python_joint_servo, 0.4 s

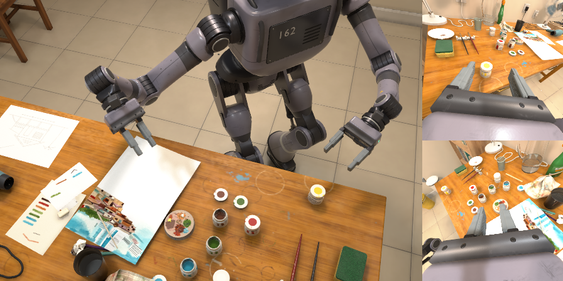R joints -13 53 74 103 -92 100 -28, 315 -586 240, 79 20 -58, 23 -97 -2, 32. L joints 48 12 -48 84 -99 46 -37, 523 -86 123, 24 -92 -32, -97 -26 1, 75. Torso joints 269. Camera 936 -654 1055, -55 23 -80, 43 90 -4
right.servo_j([-0.227, 0.925, 1.291, 1.799, -1.600, 1.745, -0.487])
right.gripper.move(0.032)
left.servo_j([0.835, 0.217, -0.837, 1.470, -1.735, 0.811, -0.642])
left.gripper.move(0.075)
torso.move(0.269)

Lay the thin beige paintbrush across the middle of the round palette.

right.servo_j([-0.264, 0.952, 1.226, 1.497, -1.711, 1.663, -0.741])
left.servo_j([0.824, 0.071, -0.904, 1.265, -1.853, 0.669, -0.650])
